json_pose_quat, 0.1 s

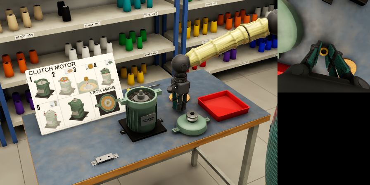R 710 -227 28, 0 0 -100, 94 -34 0, 22. Base. Camera -16 837 882, 59 -63 -52, -74 -67 -3
{"arm": {"position": [0.710, -0.227, 0.028], "rotation": [0.000, 0.819, 0.573, -0.001], "gripper": 0.022}, "base": [0.000, 0.000, 0.000]}

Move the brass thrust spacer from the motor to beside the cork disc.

{"arm": {"position": [0.711, -0.227, 0.026], "gripper": 0.001}}
